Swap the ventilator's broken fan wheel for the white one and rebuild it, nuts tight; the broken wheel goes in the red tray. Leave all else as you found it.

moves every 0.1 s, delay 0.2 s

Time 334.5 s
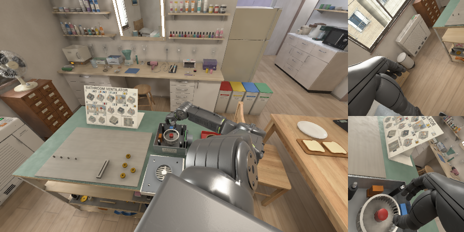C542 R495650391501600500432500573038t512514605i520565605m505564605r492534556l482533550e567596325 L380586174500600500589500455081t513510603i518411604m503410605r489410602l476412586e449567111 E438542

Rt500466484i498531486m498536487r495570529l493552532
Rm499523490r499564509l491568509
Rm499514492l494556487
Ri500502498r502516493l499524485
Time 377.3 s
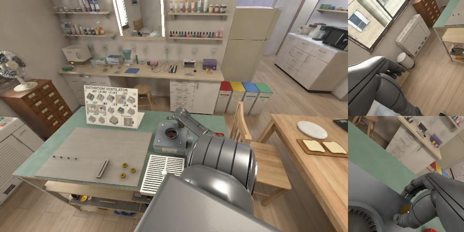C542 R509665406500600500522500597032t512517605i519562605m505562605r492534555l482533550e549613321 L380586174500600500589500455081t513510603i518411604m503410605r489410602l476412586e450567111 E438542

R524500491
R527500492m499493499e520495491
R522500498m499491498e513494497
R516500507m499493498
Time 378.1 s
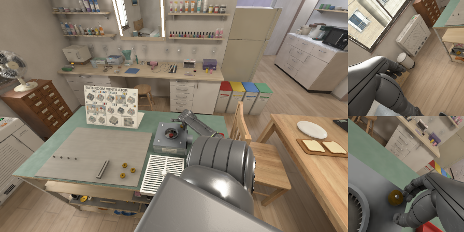C542 R518665406500600500522500597031t513517605i520561605m505560605r492534555l482533550e554611321 L380586174500600500589500455081t513510603i518411604m503410605r489410602l476412586e449567112 E438542

R481499507
R479499505i500501500
R480499499t508504500
R484499491t511507500
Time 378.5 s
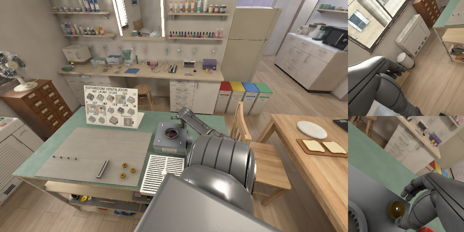C542 R515666409500600499522501597035t506513604i520561605m505562606r492534555l482533550e551611323 L380586174500600500589500455081t513510603i518411604m503410605r489410602l476412586e449567111 E438542

R489500484t509508499
R495500480t501502500
R506500483t498499500
R516499488
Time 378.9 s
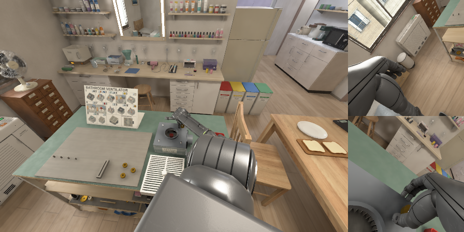C542 R510665407500600500522500597032t515517604i520562605m505562606r492534555l482533550e549612323 L380586174500600500589500455081t513510603i518411604m503410605r489410602l476412586e450567111 E438542

R524500491t498499500
R526500491m499493498
R521500491m498490498e516496493
R516500493m499490497
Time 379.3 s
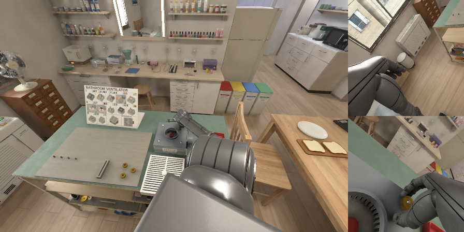C542 R512665403499600500522500598037t513517604i520563605m507569607r492534555l482533550e553613319 L380586174500600500589500455081t513510603i518411604m503410605r489410602l476412586e450567111 E438542

Ri497492499
Ri497490499m500501500
R499500499i499491499m500503501
Ri499491499
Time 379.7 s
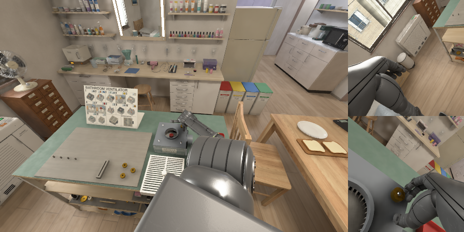C542 R517665401500600500522500597034t513516604i520567606m505559604r492534555l482533550e556612317 L380586174500600500589500455081t513510603i518411604m503410605r489410602l476412586e449567111 E438542

R500500503
R502500509i500491499
R503499515
R503499520i501494499
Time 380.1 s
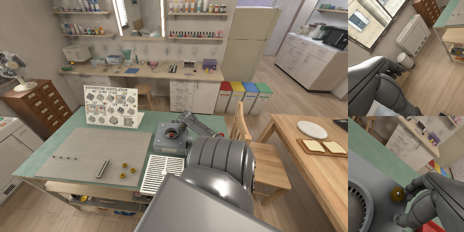C542 R518665402500600500523500597033t513516604i519563605m505562605r492534555l482533550e556612318 L380586174500600500589500455081t513510603i518411604m503410605r489410602l476412586e449567111 E438542

R498499519
R490500513i501504501
R483499508i500506501
R480499507i500505501
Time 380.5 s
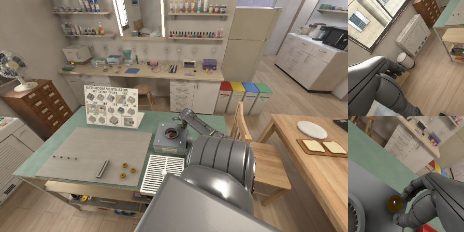C542 R518665408500600499523501597030t512516604i519556604m505562605r492534555l482533550e553611322 L380586174500600500589500455081t513510603i518411604m503410605r489410602l476412586e449567111 E438542

R479499503t507504500
R481499496t513505501
R484499487t514509501
R490500481t506506500
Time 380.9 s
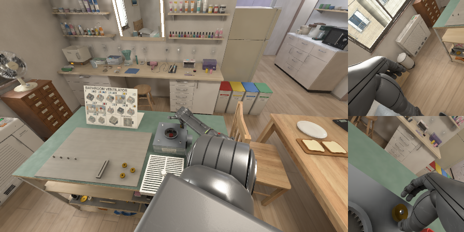C542 R511665410500600500522500598039t506510604i520561605m505562605r492534555l482533550e548612324 L380586174500600500589500455081t513510603i518411604m503410605r489410602l476412586e449567112 E438542

R500500481t499501500
R512500486t497499500
R521499490t497498500
R527500491m499497500
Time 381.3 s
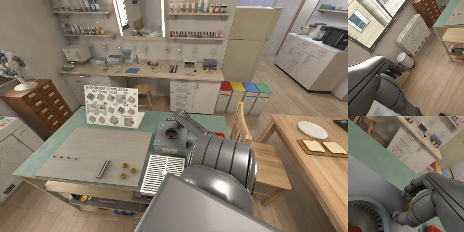C542 R509665404500600500522500597032t515518605i520562605m505564605r492534555l482533550e551613320 L380586174500600500589500455081t513510603i518411604m503410605r489410602l476412586e450567111 E438542

R526500495m498493499
R521500503m498491499e509493501
R509500508m499493499
R494500511i499495499m500499500
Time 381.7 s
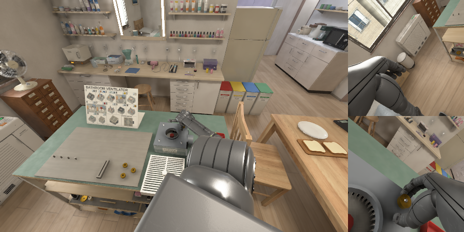C542 R515665402499600500522500598037t513517605i522566606m506566606r492534555l482533550e556612318 L381586174500600500589500455081t513510603i518411604m503410605r489410602l476412586e450567110 E438542

R486500509500491500500m501502500
R488500505500476500500i501500500
R494500502500461500500i500501500
R499499500500453500500
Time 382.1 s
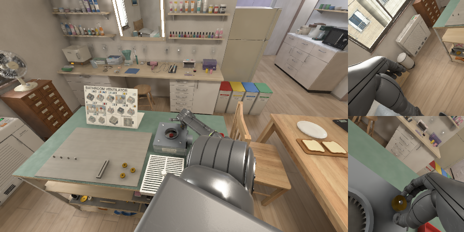C542 R515665406500600500521500598032t513516605i520561605m505561605r492534555l482533550e553611321 L380586174500600500589500455081t513510603i518411604m503410605r489410602l476412586e449567111 E438542

R502499499501449501500
R502499499500448501500
R501498500501458501500
R501498501501474501500
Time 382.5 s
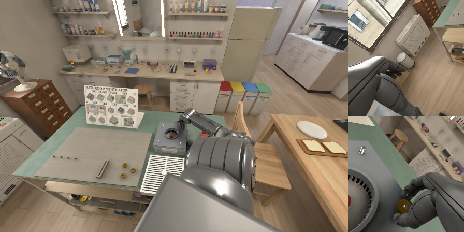C542 R513666406501600499474501596033t513516605i520562605m506562605r492534555l482533550e561603324 L380586174500600500589500454081t513510603i518411604m503410605r489410602l476412586e449567111 E438542

R501498501501488501500
hold
hold
hold
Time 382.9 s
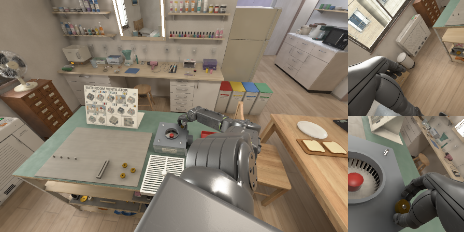C542 R514666406500600500440500580033t513516605i520562605m506562605r492534555l482533550e564594329 L380586174500600500589500455081t513510603i518411604m503410605r489410602l476412586e449567111 E438542

hold
R502499499t500503500i500498500m500497500
R503499498t500505500i500496500m500495500
R503499498500501500500t500505500
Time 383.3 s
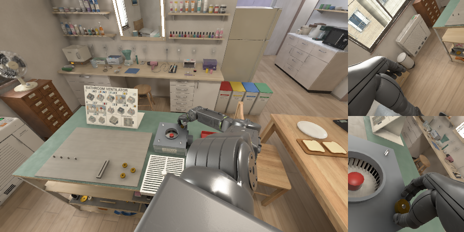C542 R514666406500600500440500580033t513516605i520562605m506562605r492534555l482533550e564594329 L380586174500600500589500455081t513510603i518411604m503410605r489410602l476412586e449567111 E438542

Rt500505500i500496500m500495500
R501500499500502500500t500505500i500496500m500495500
R500500499500503500500t499500500i500496500m499500500
R500500499500506500500t500505499i500499500m500497499
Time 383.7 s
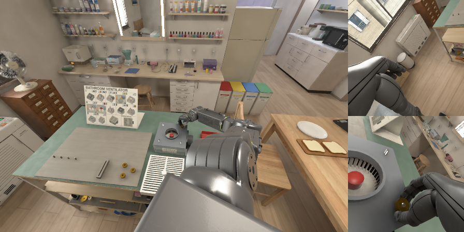C542 R514665406500600500441500580023t513521605i520557605m506557606r492534555l482533550e565594329 L380586174500600500589500455081t513510603i518411604m503410605r489410602l476412586e449567111 E438542

R500500499500511500500t501517495i499494498m500492497r500500498l501500499
R501500499500525500500t503527490i499489497m500487495l501500498
R501500500500536500500t503522492i499491497m499489496r500500497
R500499500501532500500t504524491i498489497m499488495l500500498
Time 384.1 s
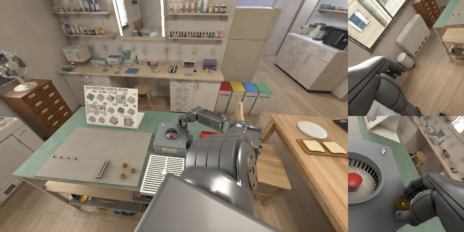C542 R514666405500600500447500585020t512523604i520556605m506556605r492534554l482533549e565595328 L380586174500600500589500455081t513510603i518411604m503410605r489410602l476412586e449567111 E438542

R500499501501520500500t507525490i498488496m499486494r500500498l500500498
R501499501501509500500t509527489i498488496r500500498
R501499501t511527489m499485494r500500498l501500498
Ri497489496r500500498
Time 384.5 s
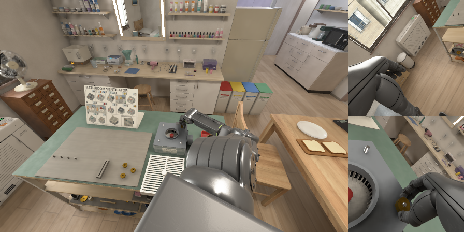C542 R515666405500600500476500597018t508524604i521554605m506556605r492533552l482533547e563602324 L380586174500600500589500455081t513510603i518411604m503410605r489410602l476412586e450567111 E438542

hold
Rt512528488r500501498l500500498
R501499500500510500500
R500499500500529500500
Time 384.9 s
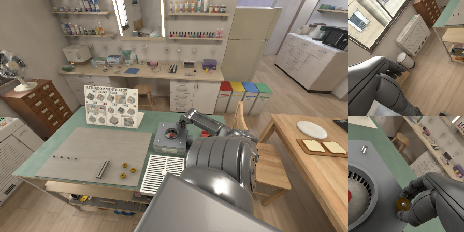C542 R514666405500600500477500597018t509524604i520555605m505555605r492533550l483533545e562603324 L380586174500600500589500455081t513510603i518411604m503410605r489410602l476412586e449567111 E438542

R500499500500536500500
R500499500501528500500i498487496r500501499l500501499
R500499500501515500500
Rt513528488
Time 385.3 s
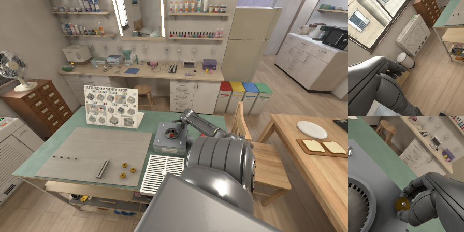C542 R514666405500600500504500600018t509524604i520555605m505555605r492534548l482533544e558607322 L380586174500600500589500455081t513510603i518411604m503410605r489410602l476412586e449567111 E438542

hold
Rt515528487m499486493r499501499l500501500
R500499500500504500500
R500499501500520500500t516528487
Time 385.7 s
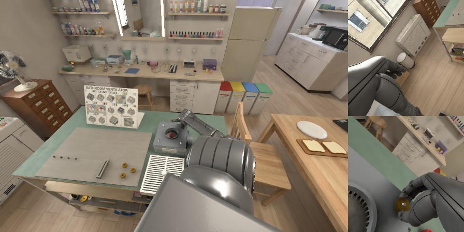C542 R514666405500600500511500599018t508524604i521554605m505555605r492535547l482534543e556610321 L380586174500600500589500455081t513510603i518411604m503410605r489410602l476412586e449567111 E438542

R500499501500536500500e471513505
R500499500500534500500
hold
Rt517529487i497487495
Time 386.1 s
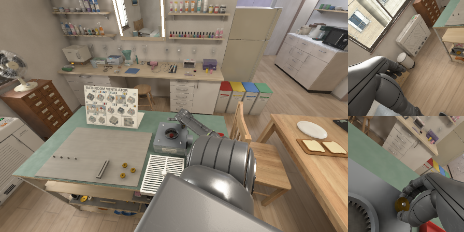C542 R514666406499600500533500594018t508524604i521554605m504555605r491536547l482535543e552612321 L380586174500600500589500455081t513510603i518411604m503410605r489410602l476412586e449567111 E438542

R500499500500504500500
hold
hold
Rt511515496i498493498m500493498
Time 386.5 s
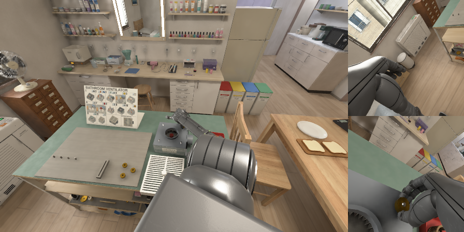C542 R514666405500600501544500590018t508524604i521554605m504555605r491536547l482535543e548613322 L380586174500600500589500455081t513510603i518411604m503410605r489410602l476412586e449567111 E438542

Rt499500500i500499500m501500500
Rt500499500i500501500m500501500
Rt501499500i500502500m500501500
R501499500t502498500i500503500m500502500
Rt502498500i500503500m500502500
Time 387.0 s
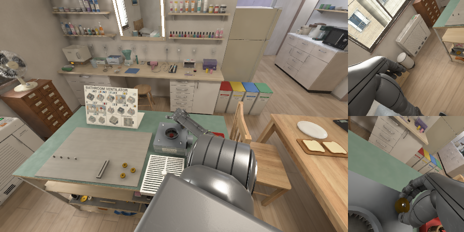C542 R514665406500600500545500589022t505522604i521556605m504557605r491536547l482535543e548613322 L380586174500600500589500455081t513510603i518411604m503410605r489410602l476412586e449567111 E438542

Rt504492500i500507500m500508500r500500502l500499503
Rt506492500i499506500m500506500r500499503
Rt505495501m501503500r501497504l501498505
Rt503499501r500499505l500500503
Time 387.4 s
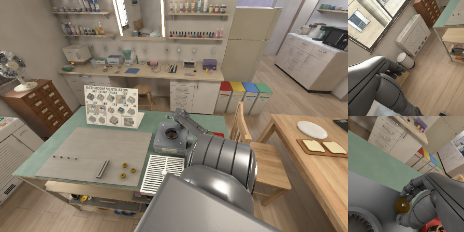C542 R514665406500600500545500589032t508517604i521561605m505562605r491536548l482535544e548613322 L380586174500600500589500455081t513510603i518411604m503410605r489410602l476412586e449567111 E438542

Rr500500503l500500502
Rr500501503l500500501
Rt500501500r500500502l500500501
hold
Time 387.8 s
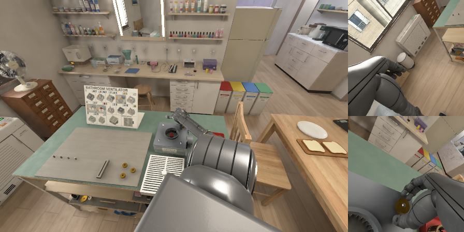C542 R514665406500600500545500589036t512515605i521563605m506563605r492534554l482534548e548613322 L380586174500600500589500455081t513510603i518411604m503410605r489410602l476412586e449567111 E438542

Rl500500501
Rr500500501
hold
Re487512492
Re474522484
R500500499e462529478
Re455528478
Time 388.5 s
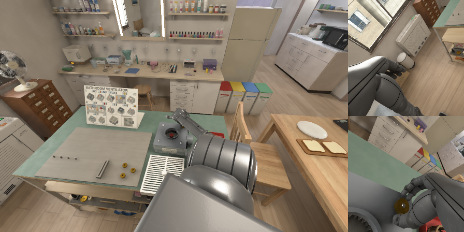C542 R514665406500600500545500589036t512515605i521563605m506563605r492534555l481534549e547614322 L380586174500600500589500455081t513510603i518411604m503410605r489410602l476412586e449567111 E438542

Re452523480
Re462515486
hold
R501501499500500499500
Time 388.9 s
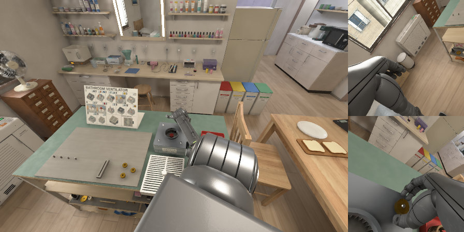C542 R514665406499600500545500589036t512515605i521563605m506563605r492534555l481534549e534623315 L380586174500600500589500455081t513510603i518411604m503410605r489410602l476412586e450567111 E438542

hold
hold
hold
R500492499t500499500i499501501m500501500
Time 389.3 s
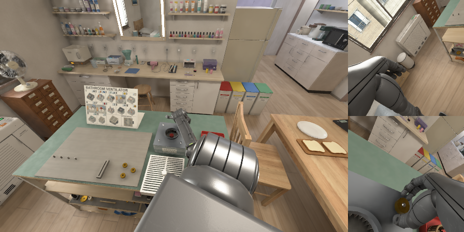C542 R515666406500600500545500589036t512515605i521563605m506563605r492534555l481534549e529625313 L380586174500600500589500455081t513510603i518411604m503410605r489410602l476412586e450567111 E438542

R500483499
R497475497500498500500
R493472494500496500500
R481477486500490500500
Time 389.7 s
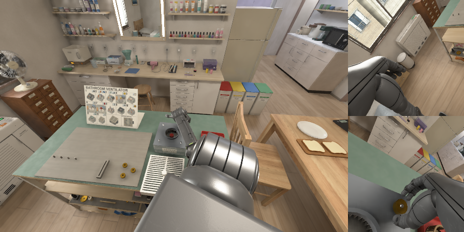C542 R514661405500600500545500589037t512514605i520565606m506564605r492534555l481534549e529625313 L380586174500600500589500455081t513510603i518411604m503410605r489410602l476412586e450567111 E438542

R469485478500484500500
R459494471500479500500
R455498468500477500500
R451501466499476501500
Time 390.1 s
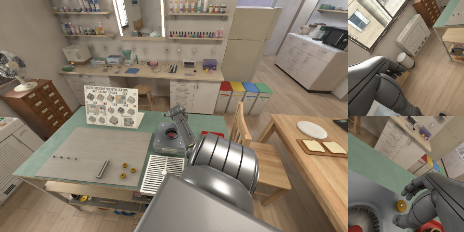C542 R506656400501600501531499595037t512514605i520564606m506564605r492534555l481534549e530626309 L380586174500600500589500455081t513510603i518411604m503410605r489410602l476412586e450567111 E438542

R451502466499475501500
R450503465499475501500
R451502466500474500500
R451502465500474500500
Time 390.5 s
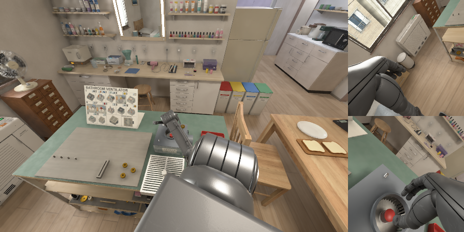C542 R492656390500600500508500600037t512514605i520564606m506564605r492534555l481534549e530628305 L380586174500600500589500455081t513510603i518411604m503410605r489410602l476412586e450567111 E438542

R451502466500474501500
R450502465499475501500
R450503466499475501500e497501499
R450504466499475501500
